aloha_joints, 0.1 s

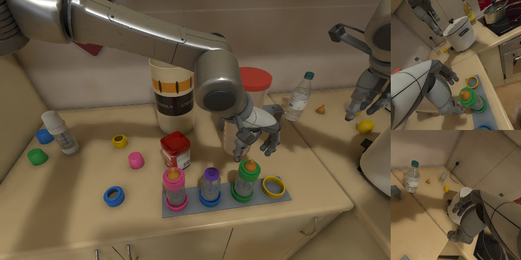R joints 131 100 -114 123 -99 104 -69, 439 -440 283, 1 0 -100, 29 -96 0, 49, tips 13 18 134, 26 83 136, 7 84 135, -11 44 71. L joints 113 28 -91 102 -85 36 -153, 420 -197 191, 0 0 -100, -26 97 0, 62, tips 12 -10 134, 26 -89 136, 7 -89 135, -11 -43 70. Torso joints 741. Base. Head -8 42. Camera 138 -15 546, 73 -10 -67, -14 -99 0
[1.972, 0.484, -1.593, 1.786, -1.478, 0.632, -2.673, 0.60, 0.012, -0.010, 0.134, 0.026, -0.089, 0.136, 0.007, -0.089, 0.135, -0.011, -0.043, 0.070, 2.281, 1.740, -1.990, 2.140, -1.722, 1.814, -1.212, 0.47, 0.013, 0.018, 0.134, 0.026, 0.083, 0.136, 0.007, 0.084, 0.135, -0.011, 0.044, 0.071, 0.741, 0.000, 0.000, 0.000, -0.137, 0.734]

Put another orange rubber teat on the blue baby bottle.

[2.053, 0.538, -1.590, 1.835, -1.490, 0.674, -2.505, 0.61, 0.012, -0.011, 0.134, 0.026, -0.091, 0.136, 0.007, -0.091, 0.136, -0.011, -0.043, 0.071, 2.286, 1.732, -1.993, 2.140, -1.703, 1.834, -1.185, 0.47, 0.014, 0.018, 0.134, 0.026, 0.083, 0.136, 0.007, 0.084, 0.135, -0.011, 0.044, 0.071, 0.741, 0.000, 0.000, 0.000, -0.135, 0.731]
